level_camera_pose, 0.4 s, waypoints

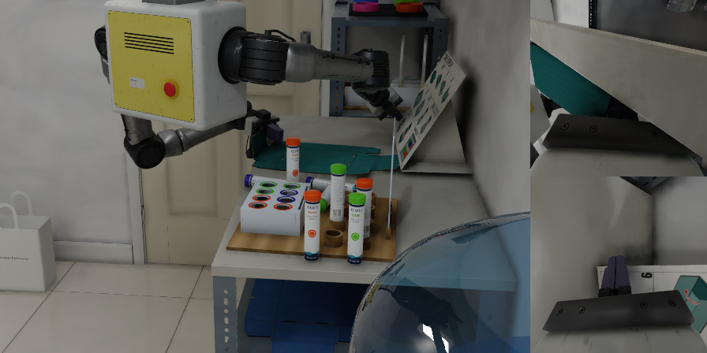R 418 608 2283, 61 64 46, 72 -69 1, 0. L 37 622 2104, 65 17 -74, 75 -1 66, 0. Base. Camera 1528, 0 34 94, 100 0 0
R604652821561564546572431501000 L509656776565517426575499566000 B500500500

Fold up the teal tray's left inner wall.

R605652820561564546572431501005 L511656780562517423578499563000
